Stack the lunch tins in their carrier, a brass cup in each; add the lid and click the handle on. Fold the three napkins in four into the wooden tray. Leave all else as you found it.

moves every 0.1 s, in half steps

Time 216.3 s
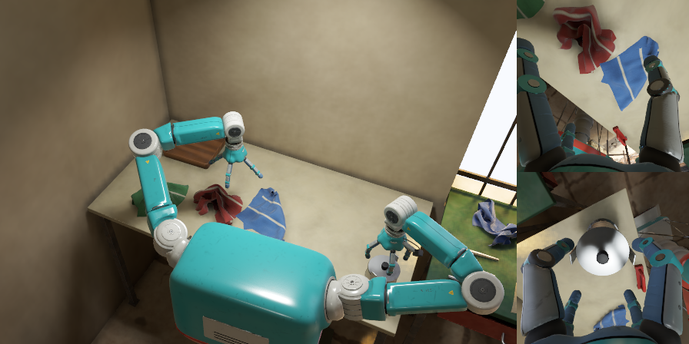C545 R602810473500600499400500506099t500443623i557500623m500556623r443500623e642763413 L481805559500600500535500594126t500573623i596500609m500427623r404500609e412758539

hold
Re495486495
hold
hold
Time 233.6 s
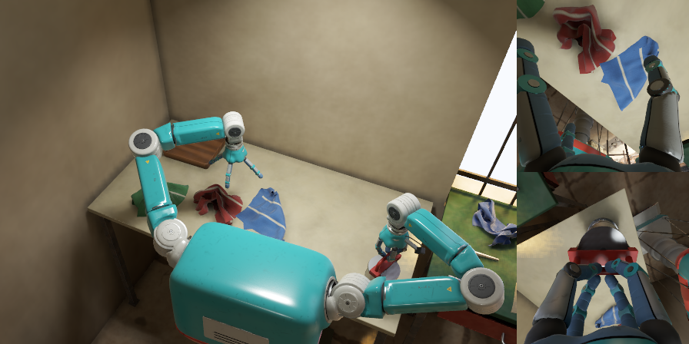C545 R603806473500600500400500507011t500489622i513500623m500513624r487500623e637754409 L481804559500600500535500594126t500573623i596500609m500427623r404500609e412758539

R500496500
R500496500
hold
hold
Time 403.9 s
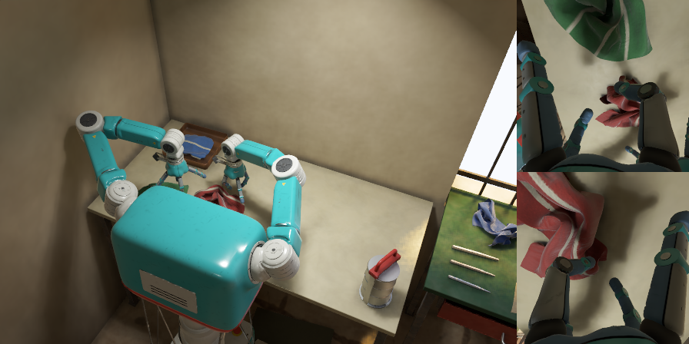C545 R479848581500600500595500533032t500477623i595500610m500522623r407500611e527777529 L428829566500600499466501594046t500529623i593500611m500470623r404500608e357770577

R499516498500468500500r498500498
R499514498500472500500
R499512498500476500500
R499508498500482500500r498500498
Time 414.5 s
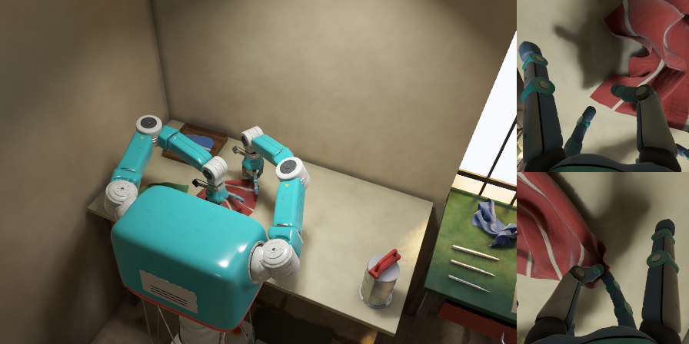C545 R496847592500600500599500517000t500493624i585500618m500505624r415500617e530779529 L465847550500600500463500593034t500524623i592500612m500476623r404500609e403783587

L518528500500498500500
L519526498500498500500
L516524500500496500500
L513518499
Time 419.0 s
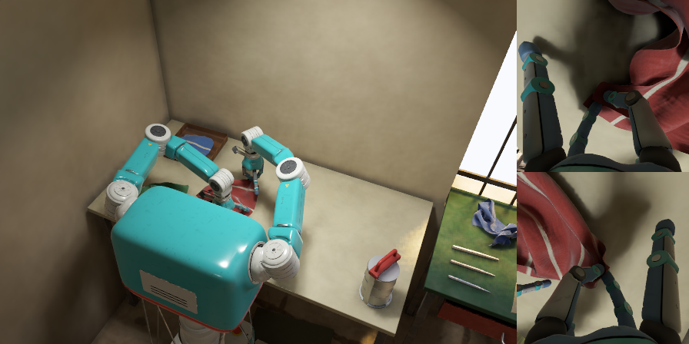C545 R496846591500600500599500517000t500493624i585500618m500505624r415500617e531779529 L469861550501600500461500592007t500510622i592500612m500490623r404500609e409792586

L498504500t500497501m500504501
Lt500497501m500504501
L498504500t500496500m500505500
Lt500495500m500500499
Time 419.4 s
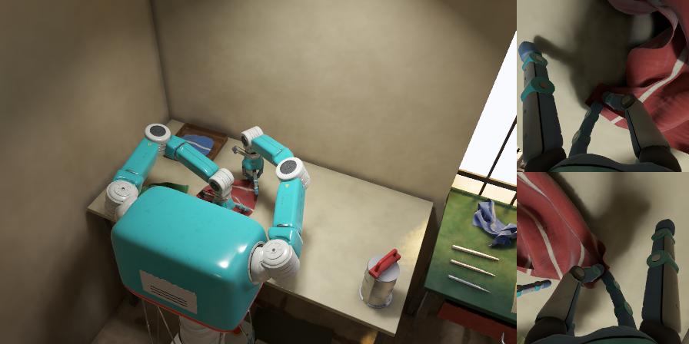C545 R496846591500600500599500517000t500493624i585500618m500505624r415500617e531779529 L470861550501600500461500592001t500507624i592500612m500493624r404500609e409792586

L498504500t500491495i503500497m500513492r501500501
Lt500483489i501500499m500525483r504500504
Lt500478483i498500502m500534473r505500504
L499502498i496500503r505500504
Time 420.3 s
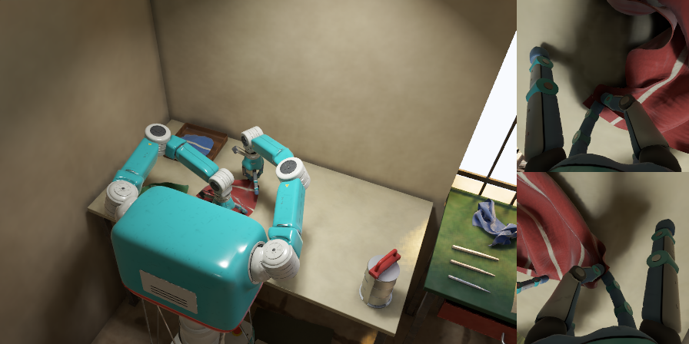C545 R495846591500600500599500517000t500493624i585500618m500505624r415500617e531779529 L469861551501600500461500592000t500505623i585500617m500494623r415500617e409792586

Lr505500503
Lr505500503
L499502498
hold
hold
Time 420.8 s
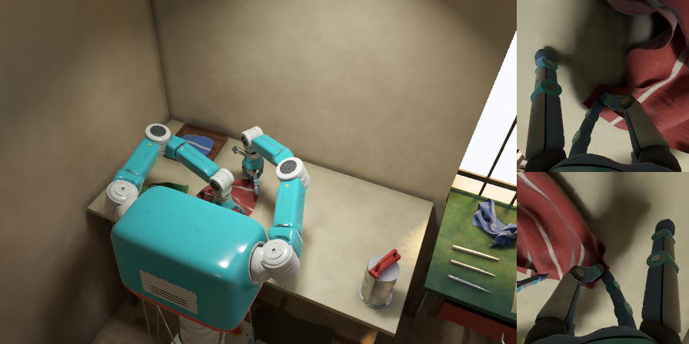C545 R496846591500600500599500517000t500493624i585500618m500505624r415500617e531779529 L469861551501600500461500592000t500505623i582500619m500494623r420500620e409792586

L499504498r501500500
hold
Lr501500500
Lr502500501
Lr503500501
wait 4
R500492500 L499492498
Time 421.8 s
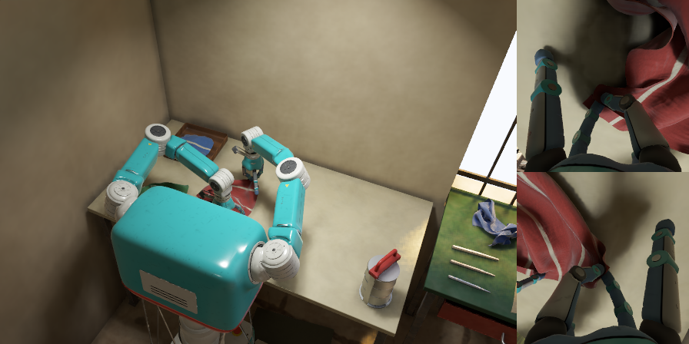C545 R496846591500600500599500517000t500493624i585500618m500505624r415500617e531779529 L469861550500600500461500592000t500506623i582500619m500494623r425500622e409792586

R504486501500502498500 L499480498
R506480499500504498500 L500462500
R509476498500506500500 L500450500500502502500
R515472495500512500500 L498444501500506502500
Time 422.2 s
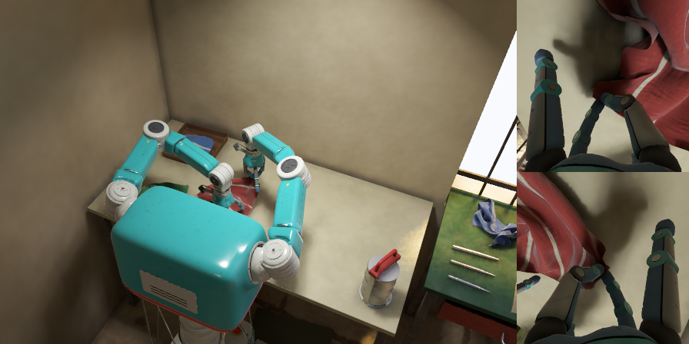C545 R497842592500600500599500513000t500493624i585500618m500505624r415500617e531777529 L469853551500600500462500592000t500506623i583500619m500494623r425500622e408788586

R522470495500518500500 L495442505500508500500
R526468494500522500500 L494440509500512500500
R530466493500526500500 L491442510500514500500
R533466491500526500500 L491442512502516500500
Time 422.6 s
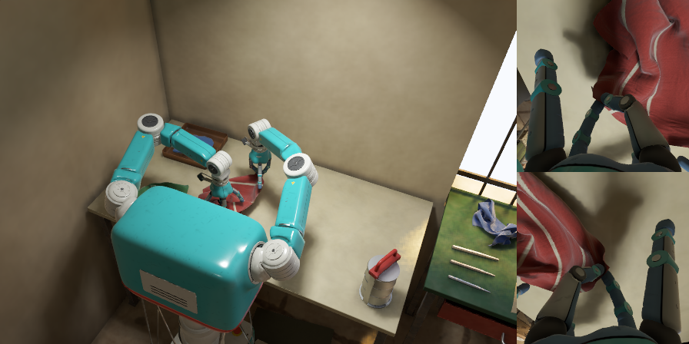C545 R504836591500600500600500496000t500493624i585500618m500505624r415500617e536773527 L468840553500600500470500596000t500506623i583500619m500494623r425500622e405780587

R531466489500528500500 L491442514500516500500
R527466488500528500500 L494448517500514500500
R526464487500528500500 L495454519500514500500
R526462486500528500500 L497456522500516500500
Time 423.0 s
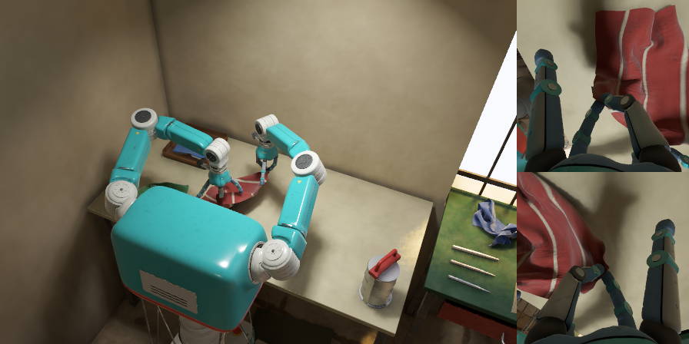C545 R510829588500600500597500475000t500493624i585500618m500505624r415500617e542767524 L467830557500600500482500598000t500506623i583500619m500494623r425500622e401774586

R523460483500528500500 L496460524500516500500
R521462480500528498500 L496460526500514500500
R521462480500528498500 L496462528500514500500
R521462482500528500500 L498462526502514500500
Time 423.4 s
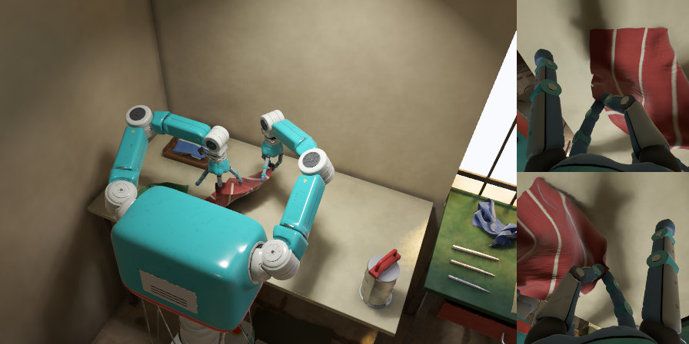C545 R515821584501600500589499455000t500493623i585500618m500505624r415500617e547761521 L466822563500600500493500600000t500505623i583500619m500495623r425500622e398771586

R521462482500528500500 L498462526502514500500
R521460482502528500500 L498462526500514500500
R521460482500528500500e516468477 L496462526500514500500
R519460482500528500500 L498462526500514500500
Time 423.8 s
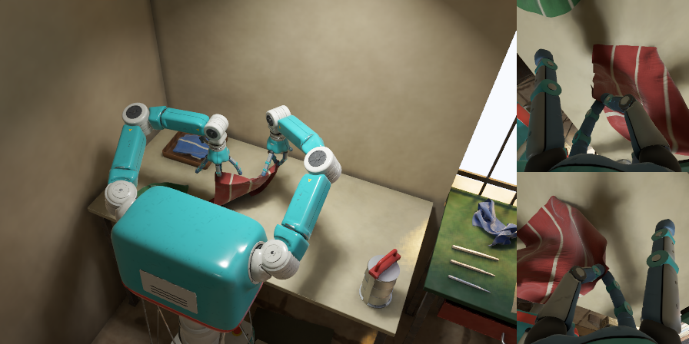C545 R519813581500600500577500437000t500493623i585500618m500505624r415500617e551755516 L466814569500600500504500600000t500505623i583500619m500495623r425500622e396768586

R517460481500528500500 L502460527500516500500
R515458479500528500500 L506458528500516500500
R513456478500528500500 L509454531502516500500
R509452478500526500500 L511454531502516500500
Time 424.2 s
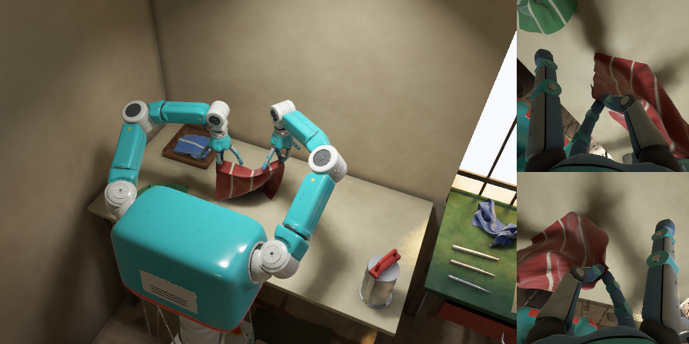C545 R522804577500600500562500422000t500493623i585500618m500505624r415500617e554749512 L468805576499600500516500599000t500505623i583500619m500495623r425500622e397765585

R507452477500526500500 L513452532500518500500
R507452477500528500500 L513452532500518500500
R507452477500528500500 L513454532500516500500e513470489
R507452477500526498500 L513454532500516500500e514460485
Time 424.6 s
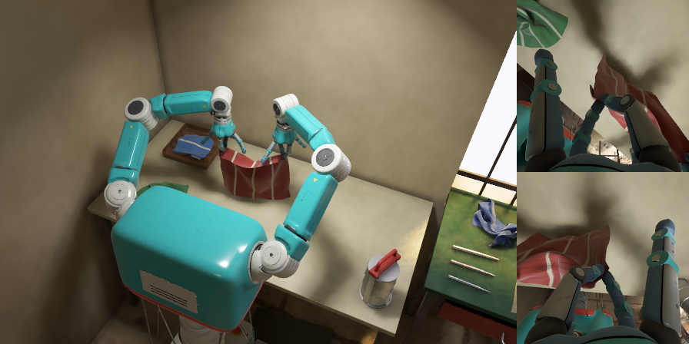C545 R524794572500600500545500411000t500493623i585500618m500505624r415500617e555744507 L471795584499600500528501596000t500505623i583500619m500495623r425500622e401760583

R507454477500526500500 L513454532502516500500e516460483
R505458481500524500500 L512458529502516499500e516464483
R504464482500520500500 L511462525500514498500e517476488
R503470486500516500500 L508470518500510500500
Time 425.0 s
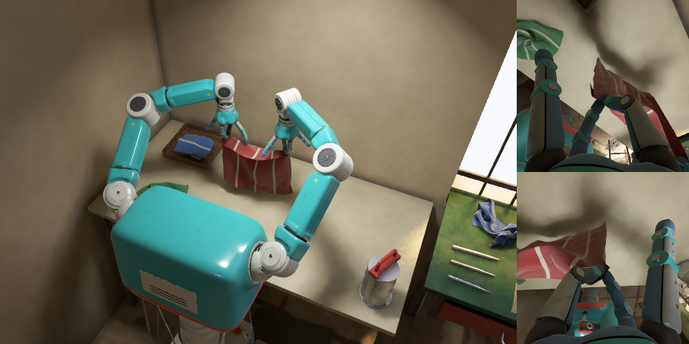C545 R526786568500600500529500404000t500494623i585500618m500505624r415500617e556739503 L473787590500600500539501592000t500505623i583500619m500495623r425500622e404753580

R502478490500510500500 L506480512502506500500
L501490504
R499494498500502500500 L498496500500502500500
hold
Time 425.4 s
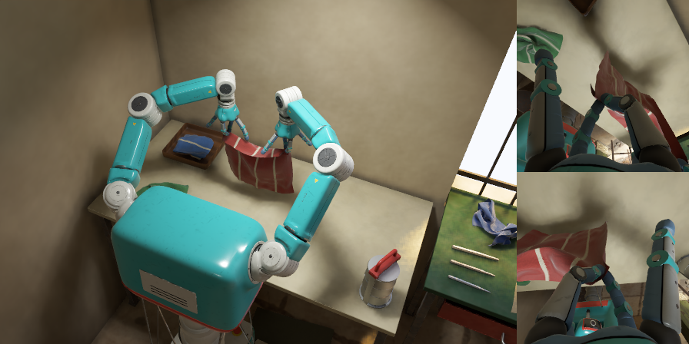C545 R526784568500600500526500403000t500494623i585500618m500505624r415500617e556738502 L474785591499600500541500591000t500505623i583500619m500495623r425500622e406752579

hold
hold
hold
hold
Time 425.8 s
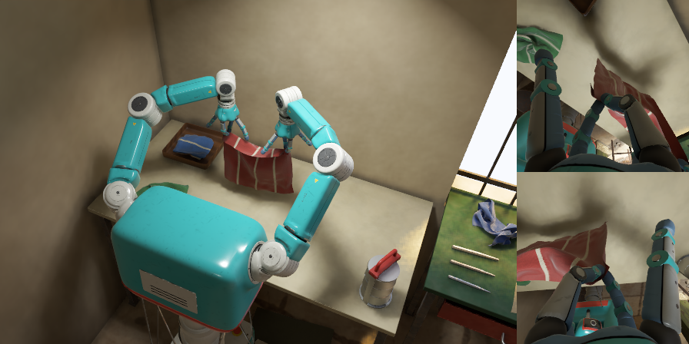C545 R526784568500600500526500403000t500494623i585500618m500505624r415500617e556738502 L474785591499600500541500591000t500505623i583500619m500495623r425500622e406752579

hold
hold
hold
hold
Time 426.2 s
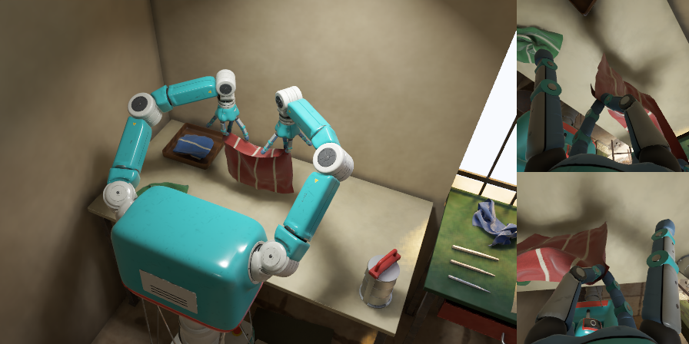C545 R526784568500600500526500403000t500494623i585500618m500505624r415500617e556738502 L474785591499600500541500591000t500505623i583500619m500495623r425500622e406752579

hold
L500496498
R502500500502500499500 L501498502
R504502507504502499500 L504500509502500499500
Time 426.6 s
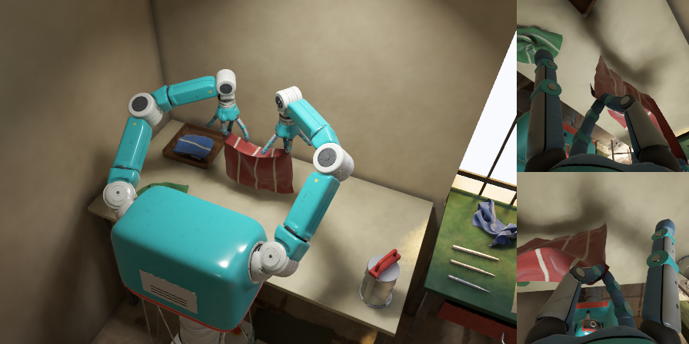C545 R526785568501600501526500403000t500494623i585500618m500505624r415500617e556738502 L474785592500600500541500591000t500505623i583500619m500495623r425500622e406752579

R508506516507502497500 L507506516507500497500
R513510526509502496500 L509508523509500496500
R514512530509504496500 L512510529510500494500
R515512532511504496500 L515512534512500494500
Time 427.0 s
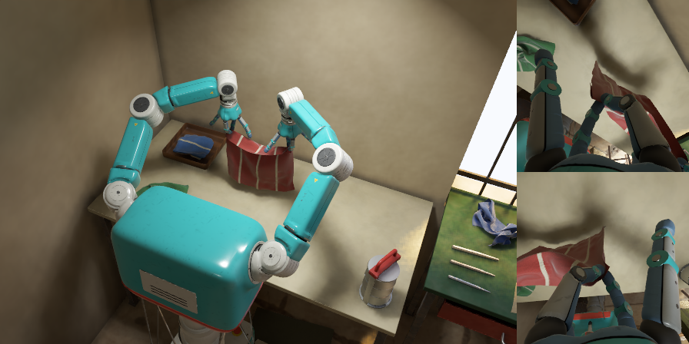C545 R529787574503600507523506403000t500494623i585500618m500505624r415500617e556739503 L477788598503600507541493591000t500505623i583500619m500495623r425500622e407753579

R517514533512504494500 L514512536512500494500
R518514535514504495500 L514512536512500494500
R517514535514504495500 L514512536512498494500
R517514535512504494500 L514514536512500494500
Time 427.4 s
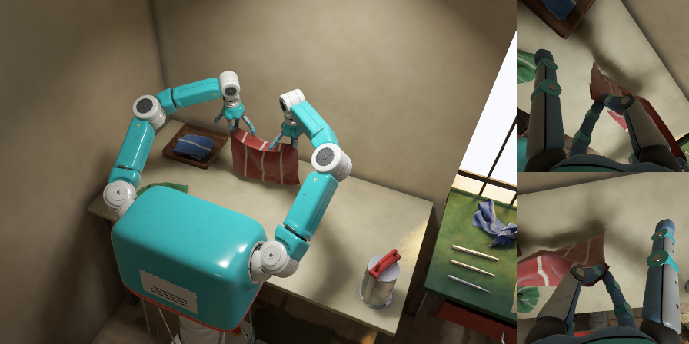C545 R533791582507598516521514403000t500494623i585500618m500505624r415500617e555742505 L480791606507599515540484590000t500505623i583500619m500494623r425500622e409755580

R517516533514504495500 L513514534514500493500
R516520530514504495500 L513518532514500493500
R514524526511504496500 L510524527512500494500
R511532521506506499500 L507532522
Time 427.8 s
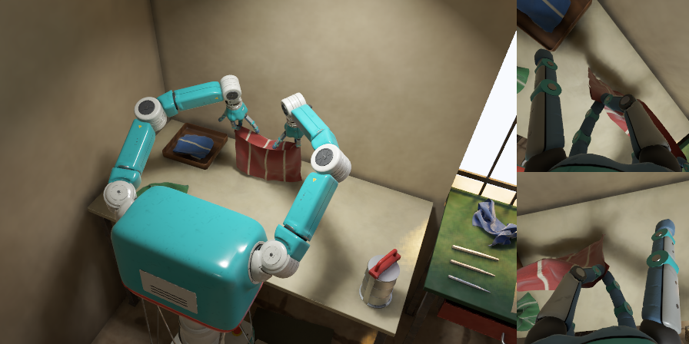C545 R537797589511597524518521404000t500494623i585500618m500505624r415500617e555744507 L483797613511597523539474588000t500505623i583500619m500494623r425500622e409758581

R507538514504506501500 L503536515
R504540507502506500500e500512508 L502538509
R499536496 L499536496
R492526480500504502500 L490528481
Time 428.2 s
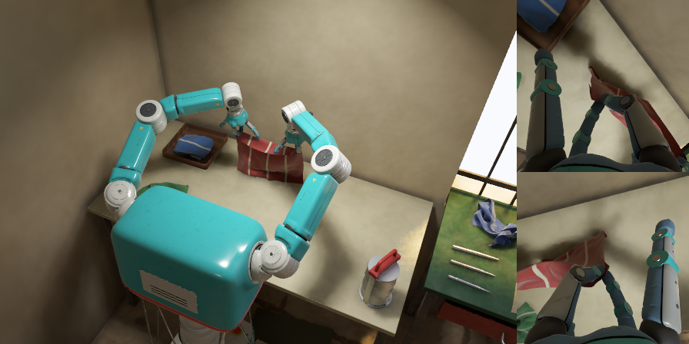C545 R537805590511596524514522404000t500494623i585500618m500505624r415500617e556747509 L483805614511597523539474588000t500505623i583500619m500494623r425500622e409762582

R489516467 L484516470
R484508461502504500500 L482508461
R481504459 L481502457
R479502456500502502500 L481502457
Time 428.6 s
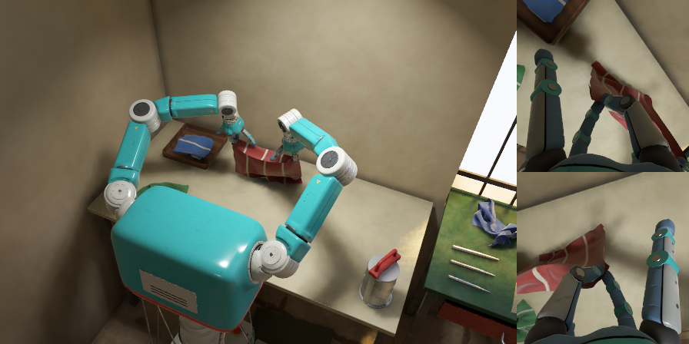C545 R534808582511596524512523403000t500494623i585500618m500505624r415500617e560745505 L479808606511597524539474588000t500505623i583500619m500494623r425500622e403762584

R481506457500502502500 L481506459
R483510459 L483510459
R482514463500502500500 L482514461
R484520463 L484520463
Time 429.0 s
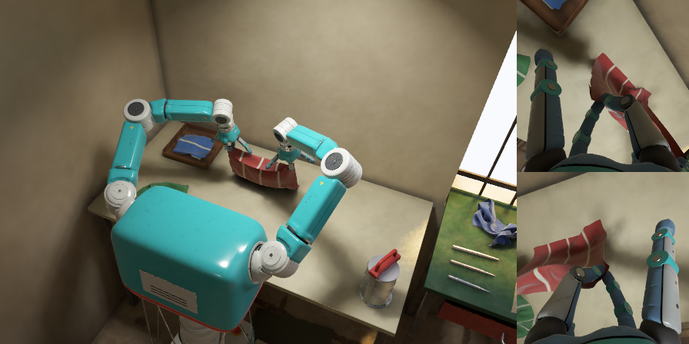C545 R530811573511596524510523403000t500494623i585500618m500505624r415500617e562743501 L476811598511597524539474588000t500505623i583500619m500494623r425500622e398762584

R485526466500502500500 L485526468
R487528468 L486528470
R488530471e501496496 L486528470
R488530471 L487530468
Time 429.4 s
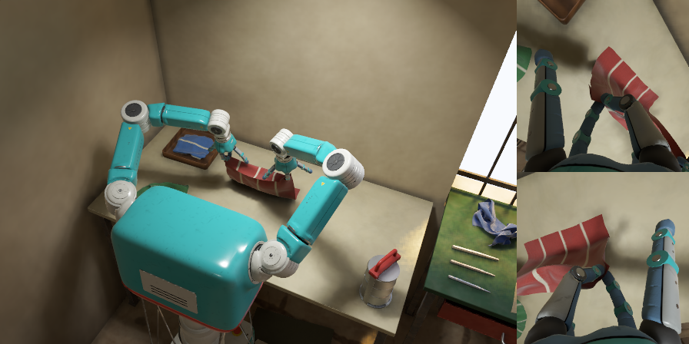C545 R527818567511596524509523403000t500494623i585500618m500505624r415500617e563742499 L473818592511597524539474588000t500505623i583500619m500494623r425500622e395764585

R486528470 L487530468
R486530470500502500500 L486530470
R487530468 L486530470e494504501
R485530468 L484530470
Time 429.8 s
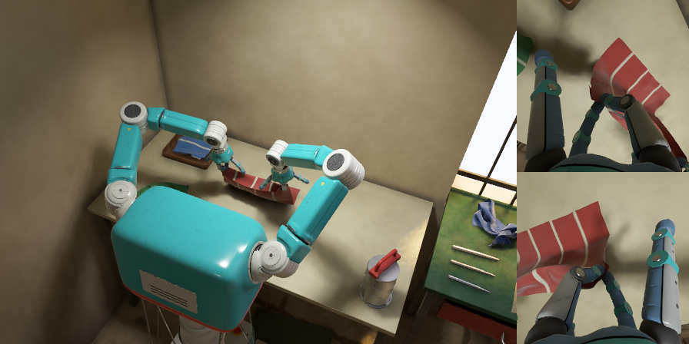C545 R525825560511596524509523403000t500494623i585500618m500505624r415500617e564742499 L470825585511597524539474588000t500505623i583500619m500494623r425500622e393766585

R486528470 L487528468
R486530470500502502500 L486528470
R486530470 L486528470
R488530471 L486528470
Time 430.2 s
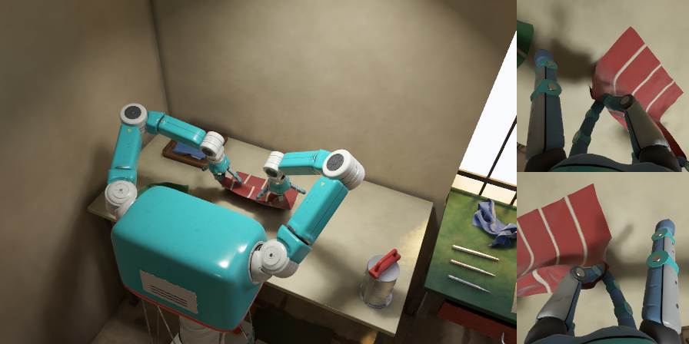C545 R522831555511597523507523403000t500494623i585500618m500505624r415500617e564744500 L467831580511597524539474588000t500505623i583500619m500494623r425500622e392769586

R486528470 L486530470
R486528470e491502510 L486530470
R488528471502502500500 L488528471
R487524474 L488524473
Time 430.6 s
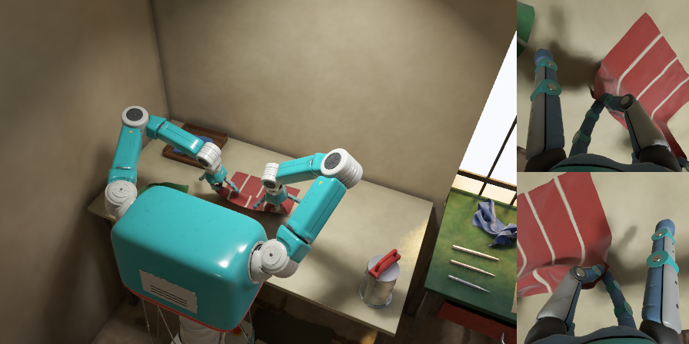C545 R519839548511596524507523403000t500494623i585500618m500505624r415500617e563744502 L464839573511597523539474588000t500505623i583500619m500494623r425500622e393772587

R490520479 L491520477
R493514484 L493514484
R496508489 L496506491
L497500495
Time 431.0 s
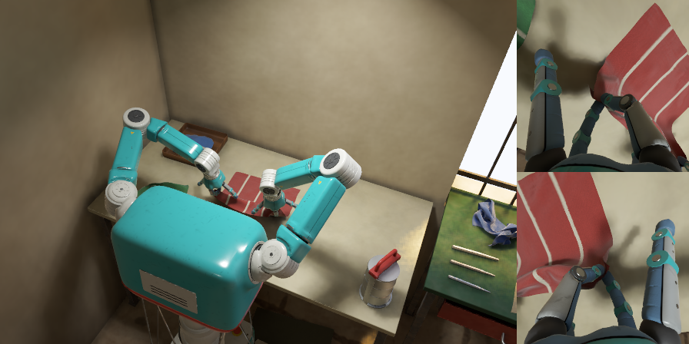C545 R518842545511596524507523403000t500494623i585500618m500505624r415500617e562746503 L463842570511597523539474588000t500505623i583500619m500494623r425500622e393774587

hold
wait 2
R497502495 L497502495
R496506491498502500500 L496508491
R493512484498504501500 L493514486498500501500
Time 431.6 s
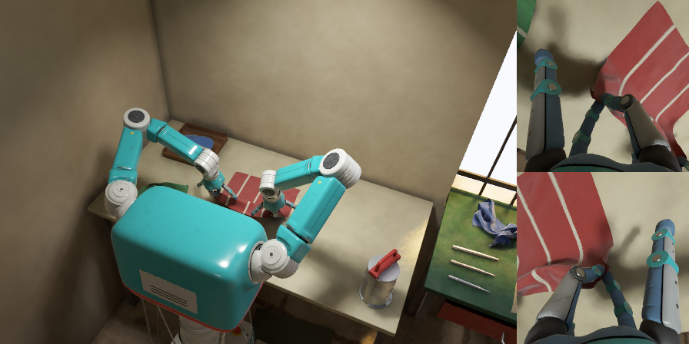C545 R517843544511597523506523403000t500494623i585500618m500505624r415500617e562746504 L462843569511597523539474588000t500505623i583500619m500494623r425500622e393775587

R492516480498504501500 L490518481
R492520480498502501500 L490520479498500501500
R492520480498502501500 L490520479496500501500
R493520478497504503500 L490520481496500501500
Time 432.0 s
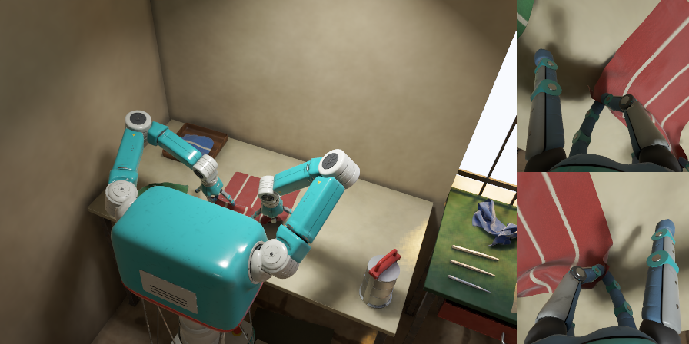C545 R516848540510597521504521402000t500494623i585500618m500505624r415500617e562749506 L460848565510597521539477589000t500505623i583500619m500494623r425500622e394778587

R490520479497504503500 L488520481498500501500
R490520479498502501500e491510512 L488520481498500501500
R492520480496502501500 L490522481498500501500
R495522485496502501500 L492522484496500501500
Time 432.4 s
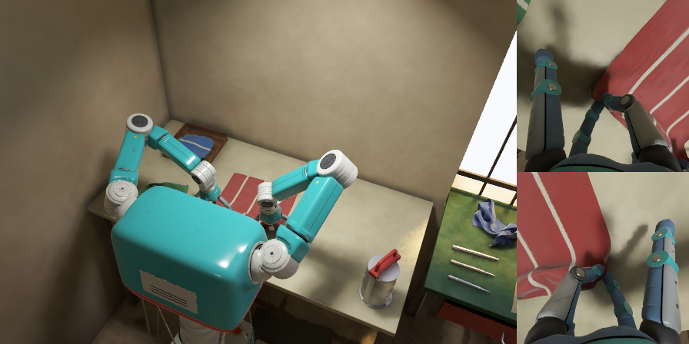C545 R514853536509598518501518402000t500494623i585500618m500505624r415500617e561752508 L458853562508598519540479589000t500505623i583500619m500494623r425500622e394782588

R497524487495500503500 L493522486495500503500
R496518489 L494518490
R497508493 L497510493498500501500e506504499
R499502496 L499504496
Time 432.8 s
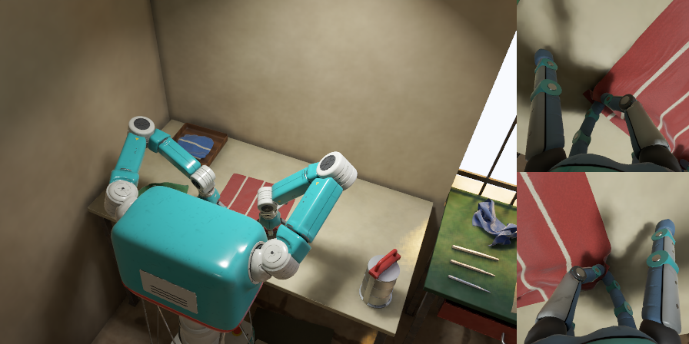C545 R513857534507598516501516401000t500494623i585500618m500505624r415500617e561755510 L457857559507598516540483590000t500505623i583500619m500494623r425500622e395784588

R499500498498502500500
hold
R498496500500500500500
R500496498
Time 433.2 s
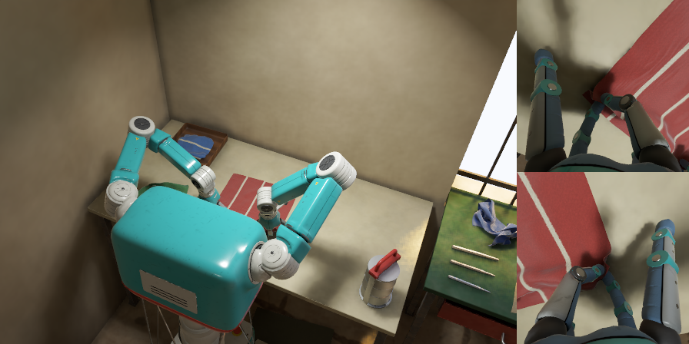C545 R513857534508599515500515401000t500494623i585500618m500505624r415500617e561756510 L457858559507599516540483590000t500505623i583500619m500494623r425500622e395784588

Rt500519486i501500499m500472477r499500500 Lt500482487i504500498m500527478r498500499
Rt500504494i504500497m500490490r495500496 Lt500497495i507500495m500510491r491500495
Rt500486499i507500495m500513498r492500494 Lt500515500i511500492m500487499r483500490
Rt500480501i508500494m500521500 Lt500521501i508500494m500479501
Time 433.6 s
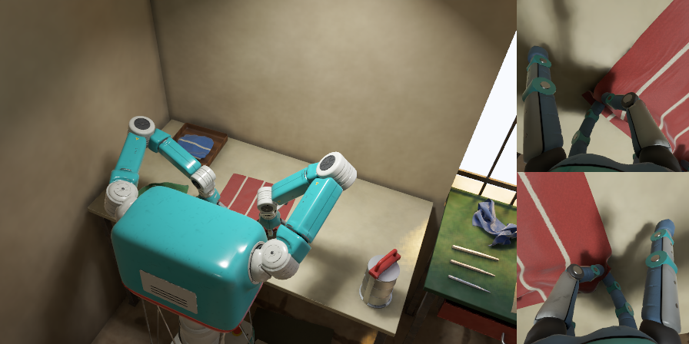C545 R513857534507599515500515401001t500491621i586500617m500506621r413500616e561755510 L457858559507599516540483590001t500508621i588500615m500494621r417500618e395784588

Rt500478502m500525502 Lt500522501i506500495m500475502r489500493
Rt500489501m500515502 Lt500511501i505500496m500485502r493500494
Rt500497500i503500497r497500497 Lt500503500m500494500
Rt500501500i503500497m500501500r497500497 Lt500499500
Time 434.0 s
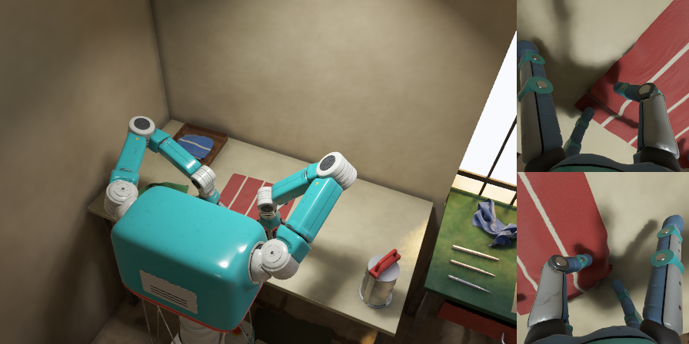C545 R513857534507599515500515401042t500472623i591500613m500527623r407500611e561755510 L457858559507599516540483590042t500528623i594500610m500473623r406500611e395784588

Ri504500497r497500497 Lr498500498
Ri504500497 Lr498500498
Ri503500497 Lr498500498
Ri503500497
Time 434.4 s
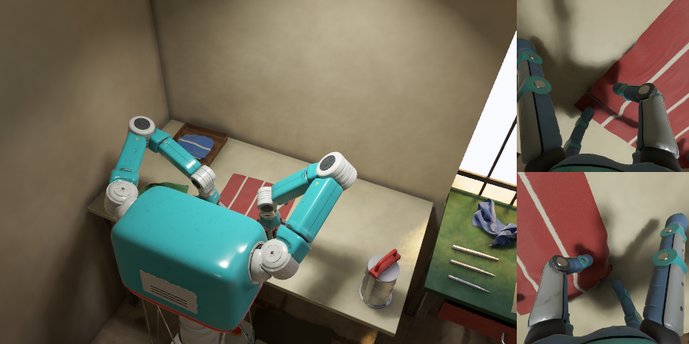C545 R513857534507599515500515401041t500473623i593500612m500527623r407500612e561755510 L457858559507599516540483590041t500527623i595500609m500473623r408500612e395784588

Ri503500497 Lr498500498
Lr498500498
Ri502500498 Lr498500498
hold
hold
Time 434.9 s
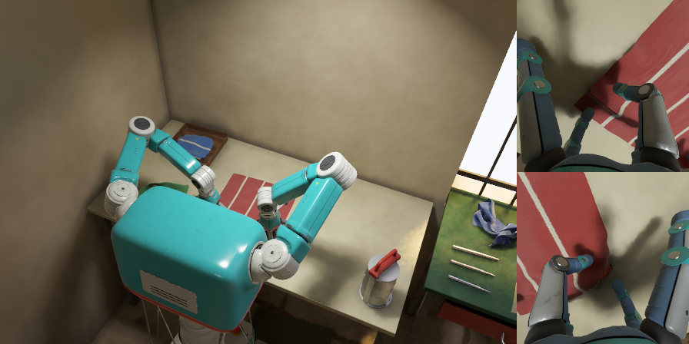C545 R513857534507599515500515401041t500473623i596500609m500527623r407500612e561755510 L457858559507599516540483590041t500527623i595500609m500473623r410500614e395784588

R500488498500502502500 L499488498498500500500r496500497
R500478498498504501500 L496476499
R500466498495506503500 L496464499496500501500
R502458499495508503500 L498458501493500503500r497500497
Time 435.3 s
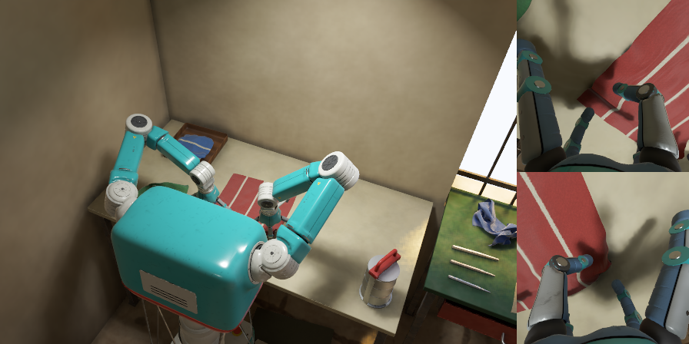C545 R514852534506599513497513401041t500473623i596500608m500527623r407500612e562753508 L456852559506599513540486591041t500527623i595500609m500473623r407500611e393782588

R507454506495510505500e508470475 L500454508493500504500r497500497
R511456513493512504500 L502454517493500504500r497500497
R515464524493514503500 L508462529493500503500
R518474535495514503500 L514474538
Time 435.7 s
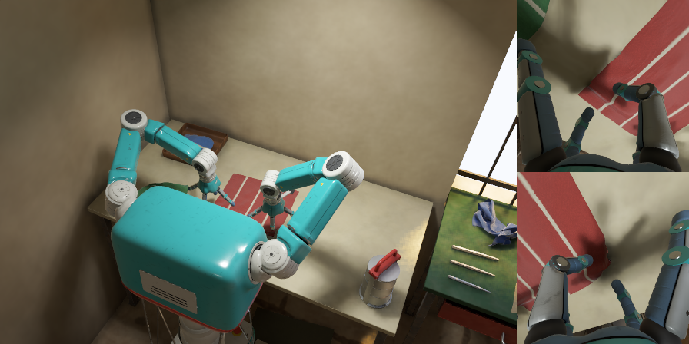C545 R516844538504600508487509401041t500473623i596500608m500527623r407500612e564748503 L458844564504600508540491591041t500527623i595500609m500473623r407500612e391776587

R520480539497514503500 L517480543496500501500
R521480540497514503500 L517482543
R521480540498514501500 L515482542498500501500
R521482540496514501500 L517482543498500501500
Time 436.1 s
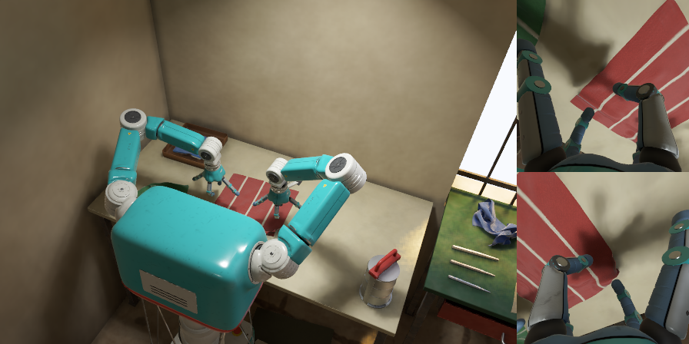C545 R521840547503600505476506403041t500473623i596500608m500527623r407500612e566749502 L461840574503600505540494591041t500527623i595500609m500473623r407500611e390775587

R519482541496512501500 L517482543496500501500e511490498
R521482542498512501500 L517482543496500501500e513492499
R521482540497514503500 L517480543498500501500
R520482539497514503500 L515482542498500501500
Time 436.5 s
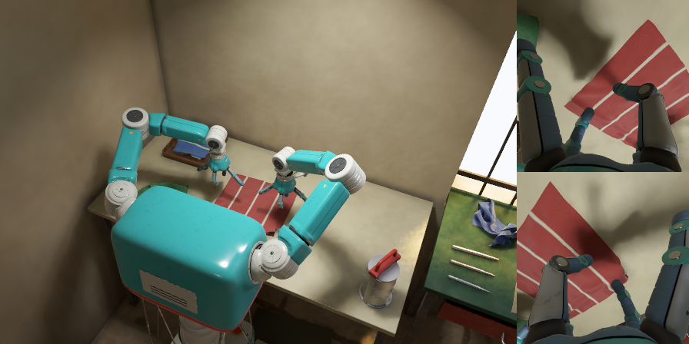C545 R526837556501600502467502406041t500473623i596500608m500527623r407500612e566751503 L465837584501600502540497591041t500527623i595500609m500473623r407500611e393774587

R518482537498512501500 L514482538498500501500
R515484532498510501500 L513484534498500501500
R511488523498508500500 L511488523498500501500
R509492514500506500500 L507492516
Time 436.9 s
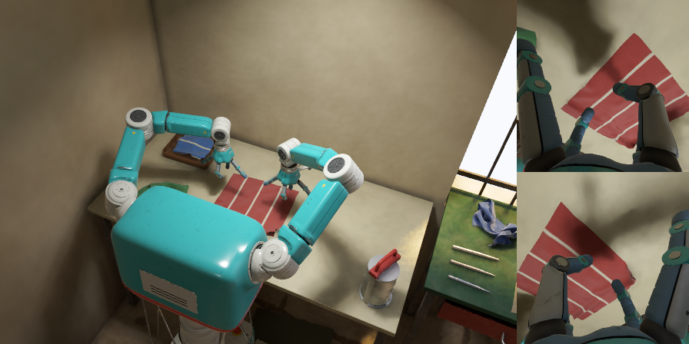C545 R529835562500600500460500408041t500473623i596500608m500527623r407500612e565753505 L468835590500600500541500591041t500527623i595500609m500473623r407500611e396774587

hold
R500496500
hold
hold
R499502498t500497500m500503500 L499502496t500503500m500497500
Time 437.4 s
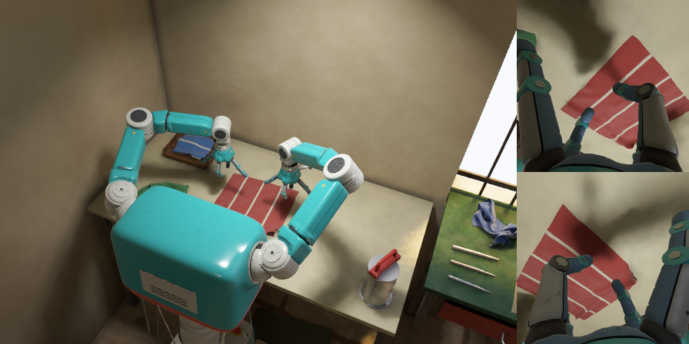C545 R529834563500600500459500409041t500473623i596500608m500527623r407500612e565753505 L468834591500600500541500591041t500527623i595500609m500473623r407500611e396774587

R497508495 L497508493
R495516495t500498500m500502500 L496516489
R495518495500498500500 L495520486
R494520492 L495522485500498500500
